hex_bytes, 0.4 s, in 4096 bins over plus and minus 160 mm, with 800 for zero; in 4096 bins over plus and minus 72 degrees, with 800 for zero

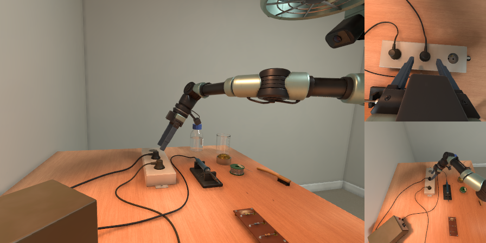R -73 198 724, -48 87 -12, -24 0 97, 60. Camera 291, 0 14 99, 100 -3 0

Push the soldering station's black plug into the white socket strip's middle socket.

80480B480800800803000
